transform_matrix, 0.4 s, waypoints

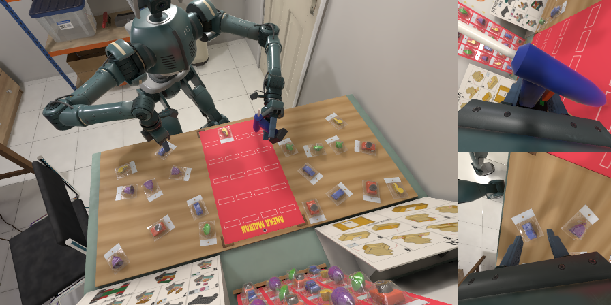R 385 -318 913, 0 -1 -100, 100 -1 0, 49. L 664 -18 940, 55 -75 -37, -48 9 -87, 43. Base. Camera 942 -451 1661, -40 33 -86, 70 71 -5
right matrix: 0.010 1.000 0.003 0.385 1.000 -0.010 -0.009 -0.318 -0.009 0.004 -1.000 0.913; gripper: 0.049
left matrix: -0.686 -0.479 0.547 0.664 -0.658 0.088 -0.748 -0.018 0.310 -0.874 -0.375 0.940; gripper: 0.043
base: 0.000 0.000 0.000

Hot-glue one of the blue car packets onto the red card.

right matrix: -0.194 0.981 0.004 0.373 0.981 0.194 0.010 -0.334 0.009 0.006 -1.000 0.913
left matrix: -0.686 -0.479 0.548 0.664 -0.658 0.088 -0.748 -0.018 0.310 -0.873 -0.375 0.941; gripper: 0.041
